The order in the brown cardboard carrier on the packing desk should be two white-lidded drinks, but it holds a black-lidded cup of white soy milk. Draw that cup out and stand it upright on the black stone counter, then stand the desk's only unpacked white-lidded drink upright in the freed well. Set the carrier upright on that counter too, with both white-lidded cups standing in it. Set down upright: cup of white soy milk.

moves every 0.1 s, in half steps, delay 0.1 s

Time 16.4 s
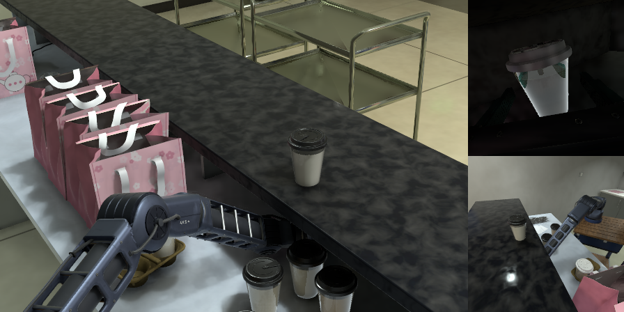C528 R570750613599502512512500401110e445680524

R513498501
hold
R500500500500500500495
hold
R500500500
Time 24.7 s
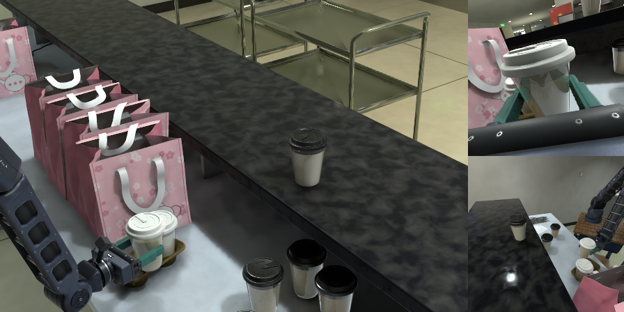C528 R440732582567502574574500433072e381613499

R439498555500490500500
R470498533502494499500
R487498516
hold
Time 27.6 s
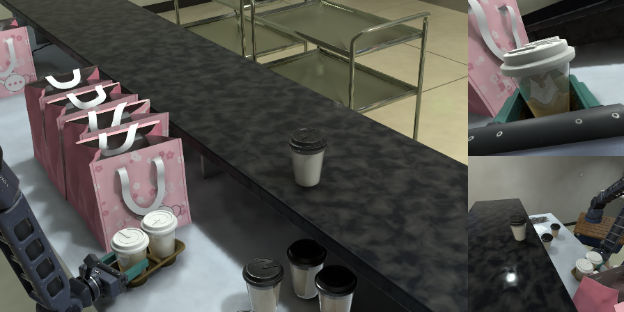C528 R429749591563502578578500437072e375629512

hold
hold
hold
R501502502498500501500
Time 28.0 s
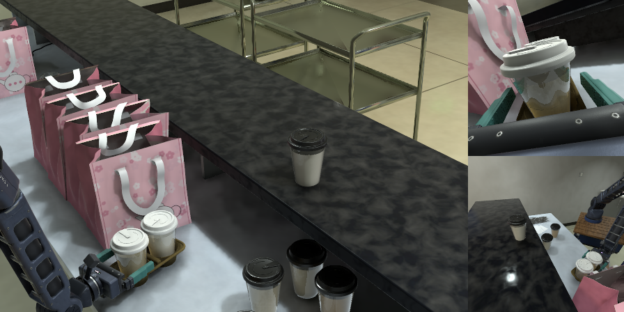C528 R429749591563502578578500437110e375629512

R504510505493502505500
R507518508487502511500
R510526509482504515500
R511526511480502516500
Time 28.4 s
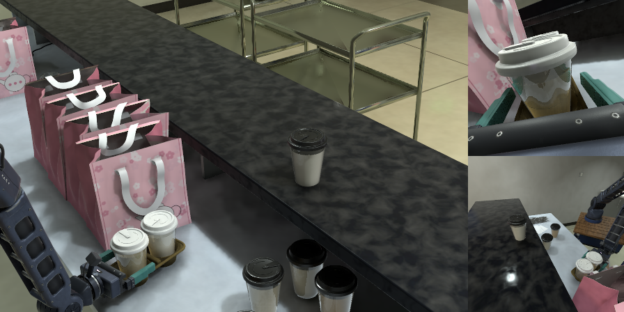C528 R430752592563508577577500437110e376628511

R511524513482502513500
R512520515487502511500
R513518517490502508500
R513516517492500507500
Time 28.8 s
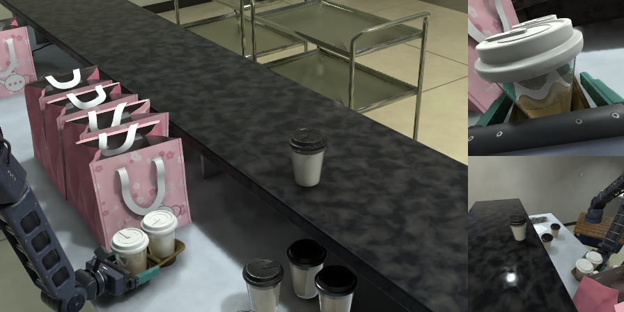C528 R432756594563521575576500435110e380626510

hold
hold
hold
R501500502500500500460
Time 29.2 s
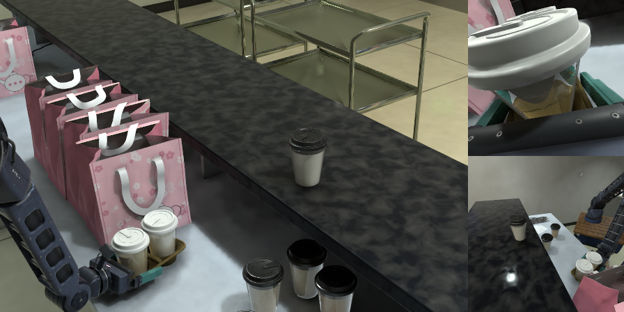C528 R434757596563524574576500435110e382626510

R503500501500500500460
R503500501500500500460
hold
R501500502500500500490
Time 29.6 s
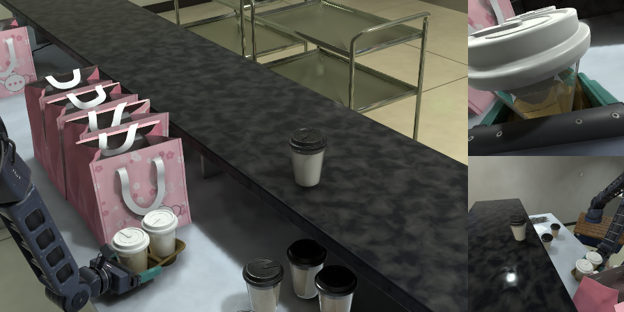C528 R434758596563525574576500435098e382626510

R501500502500500500490
R501500502500500500490
R501500502500500500490
hold
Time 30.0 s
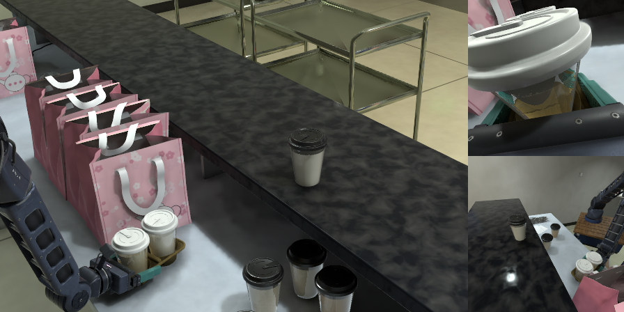C528 R434758596563525574576500435097e382626510

hold
hold
hold
R501484502
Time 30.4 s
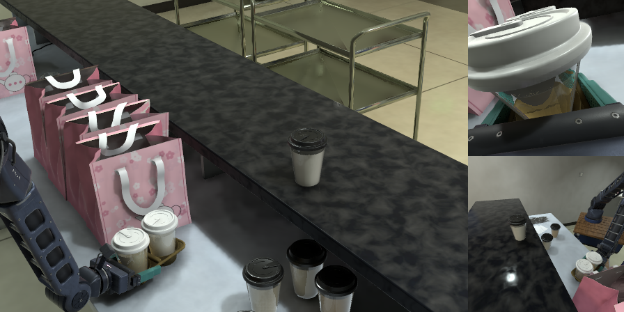C528 R434758596563525574576500435097e382626510

R501468502
R501440502
R500422500e495446453
R499396498e494432438
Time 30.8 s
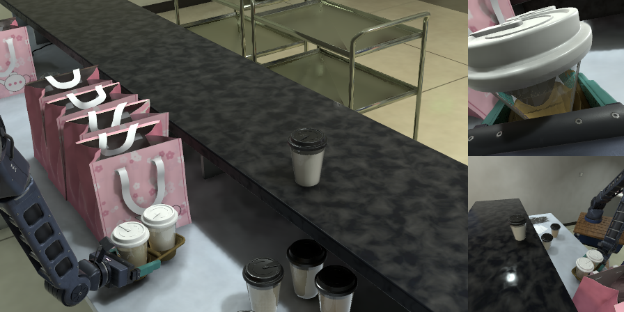C528 R434752596562526574576500435097e383622507

R500382500e496424427
R504370500e501420418
R512370504
R524372508503502497500
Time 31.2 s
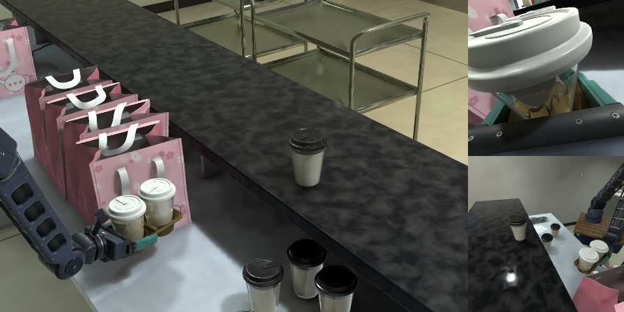C528 R434731596562526574576500435097e382609495

R539378513
R558386519504504499500
R575394523504504499500e523466453
R592406527502506499500e525478469
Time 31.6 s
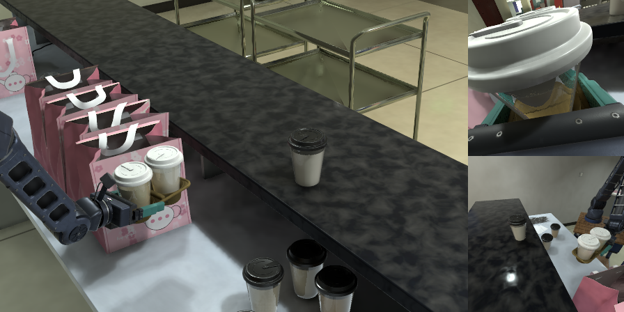C528 R442710598564525573575500434097e386598481

R602418532501506497500e526488484
R612430537501506497500e532500499
R614438542503506497500e533508513
R615450549504508499500e531518527
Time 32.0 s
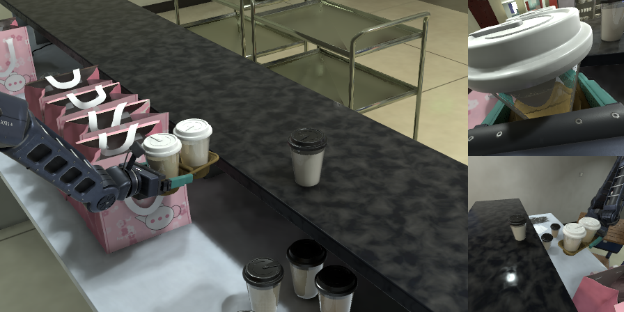C528 R461696604566525571573500432097e391595477

R617458556504510499500
R616470563501510497500
R612478571501510497500
R608488577501510497500
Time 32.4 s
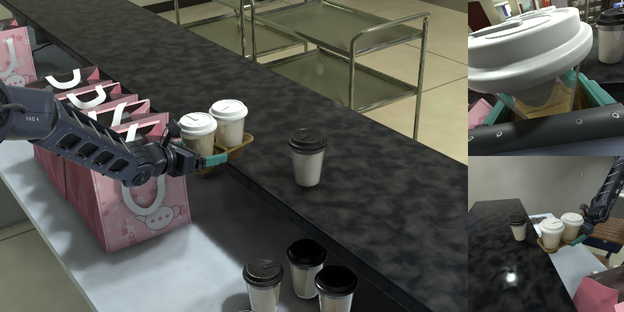C528 R482690615570525567569500427097e396599483

R604496583504510499500e526572580
R601504586504512499500e524584587
R598508589503512497500
R594510591501512497500
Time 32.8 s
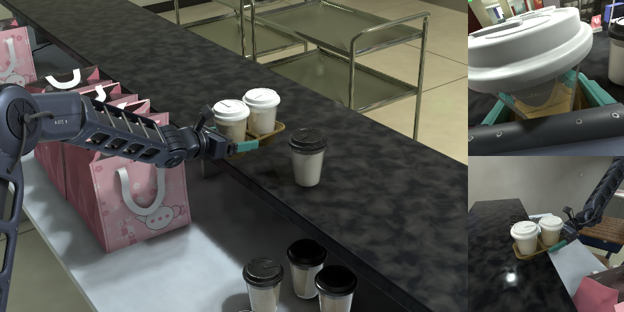C528 R501689629575525562564501423097e402611497

R591512588501510497500
R577510574501510497500
R558508557
R534502532503504497500
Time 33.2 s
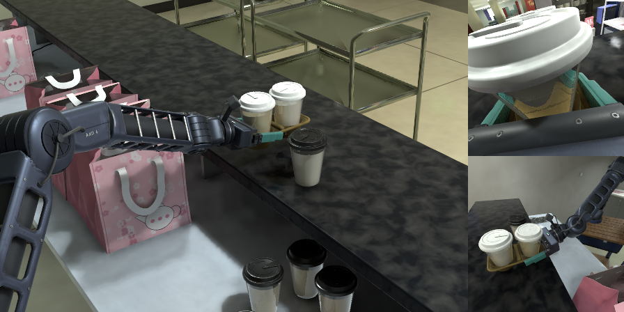C528 R517692644579526556558500419097e409628511

hold
hold
hold
hold
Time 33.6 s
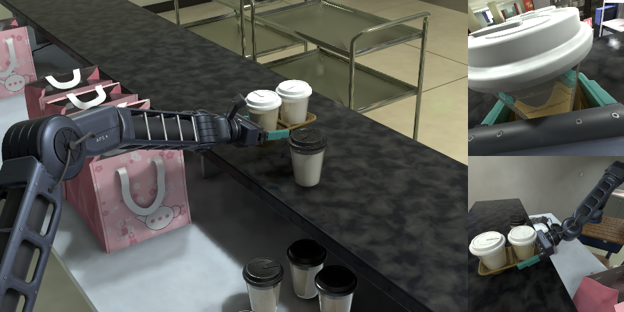C528 R520692647579525556558500418097e413633514

hold
hold
R499494503
hold
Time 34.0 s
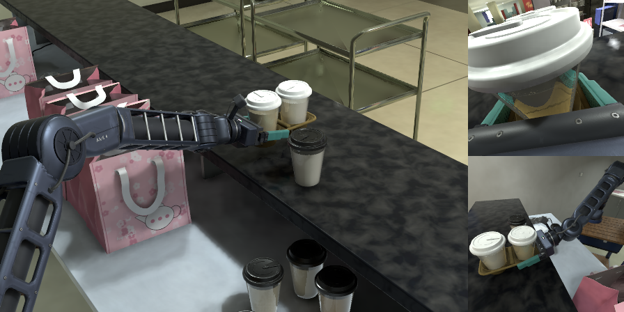C528 R520692647579525556558500418097e413633514

hold
hold
R500518500
R500538500
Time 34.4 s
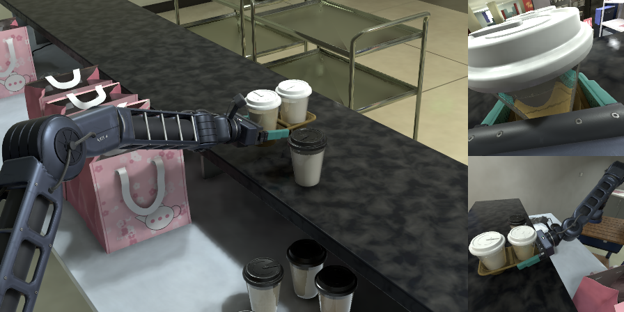C528 R520692647579525556558500418097e413633514

R498548501
R498536501
R500518500
hold
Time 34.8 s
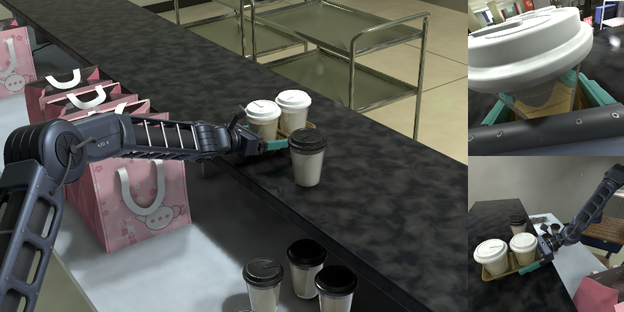C528 R520700647579525556558500418097e413637516

hold
R500498500
hold
hold
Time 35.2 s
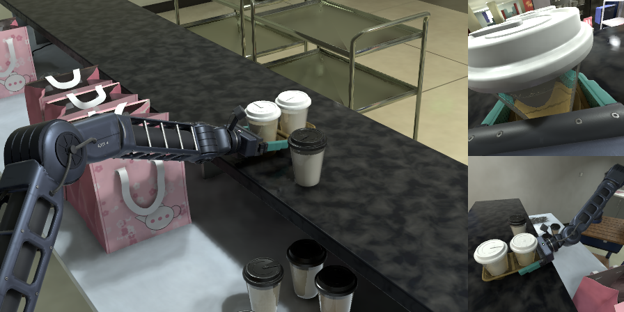C528 R520700647579524556558500418097e413637516

hold
R500500500500500500514
hold
hold
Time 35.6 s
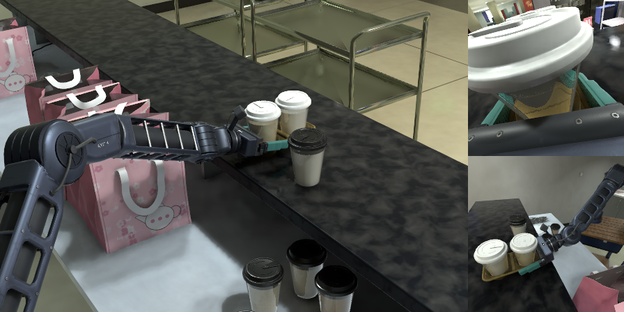C528 R520700647579525556558500418101e413637516

hold
R500500500
R486498490
R469494475
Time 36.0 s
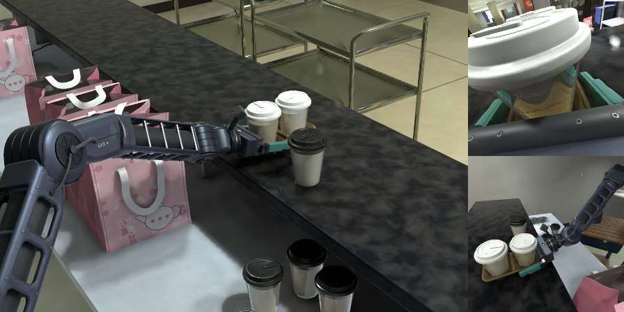C528 R520700647579525556558500418110e413637516

R447486460
R433480453499500503500
R423470448496500506500
R421462442493500509500
